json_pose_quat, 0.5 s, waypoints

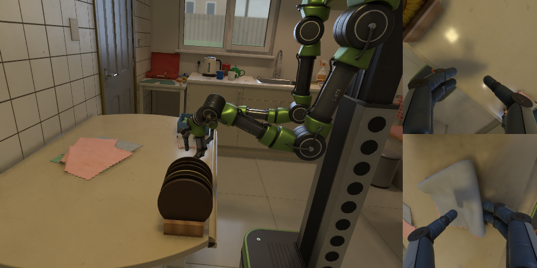R 540 -267 808, 43 5 -90, -89 -10 -44, 45, tips 0 -32 145, 12 31 146, -12 31 146. L 555 110 907, 10 -10 -99, 68 -72 14, 48, tips 0 34 146, 12 -32 147, -12 -32 147. Base. Camera 493 1019 1342, 3 -93 -36, -100 -6 6
{"right": {"position": [0.540, -0.267, 0.808], "rotation": [0.167, -0.727, 0.649, -0.149], "gripper": 0.045, "thumb": [0.000, -0.032, 0.145], "index": [0.012, 0.031, 0.146], "middle": [-0.012, 0.031, 0.146]}, "left": {"position": [0.555, 0.110, 0.907], "rotation": [0.065, 0.927, 0.369, 0.027], "gripper": 0.048, "thumb": [0.000, 0.034, 0.146], "index": [0.012, -0.032, 0.147], "middle": [-0.012, -0.032, 0.147]}, "base": [0.000, 0.000, 0.000]}

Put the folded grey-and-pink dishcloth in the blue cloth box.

{"right": {"position": [0.508, -0.276, 0.839], "rotation": [0.212, -0.721, 0.633, -0.187], "thumb": [0.000, -0.031, 0.145], "middle": [-0.012, 0.030, 0.146]}}
